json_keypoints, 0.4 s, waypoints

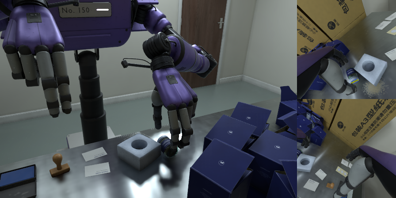R 733 -216 1062, 0 0 -100, 100 0 0, 168, tips 26 -19 216, 41 182 218, 11 183 219, -17 70 116, -38 68 104. L 769 140 849, 0 0 -100, -100 0 0, 120, tips 26 -8 218, 42 -155 219, 11 -155 219, -17 -70 115, -38 -68 104. Camera 1380 -228 1305, -83 39 -41, 43 91 0
{"right": {"points": [733.2, -215.8, 1182.1, 639.1, -215.8, 1062.2, 827.1, -216.0, 1062.0], "thumb": [26.3, -18.8, 216.1], "index": [41.0, 182.1, 218.4], "middle": [11.0, 183.1, 219.3], "ring": [-17.3, 70.0, 115.9], "little": [-37.6, 68.4, 104.4]}, "left": {"points": [769.2, 139.9, 969.4, 699.3, 139.8, 849.3, 839.6, 139.6, 849.6], "thumb": [26.3, -8.4, 217.7], "index": [41.6, -155.1, 219.2], "middle": [10.8, -154.8, 219.1], "ring": [-17.2, -70.5, 115.3], "little": [-37.6, -68.0, 104.1]}}

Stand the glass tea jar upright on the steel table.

{"right": {"points": [733.2, -215.7, 1182.3, 639.3, -215.8, 1062.3, 827.3, -216.1, 1062.3], "thumb": [26.1, -18.5, 216.2], "index": [41.1, 182.2, 218.4], "middle": [10.2, 183.1, 219.3], "ring": [-17.4, 69.9, 115.4], "little": [-36.9, 67.7, 104.6]}, "left": {"points": [769.1, 139.8, 960.8, 702.4, 140.1, 841.0, 835.4, 140.2, 840.7], "thumb": [26.3, -13.4, 217.7], "index": [41.6, -149.0, 219.2], "middle": [10.9, -149.8, 219.2], "ring": [-17.5, -70.0, 115.9], "little": [-37.2, -68.6, 105.0]}}
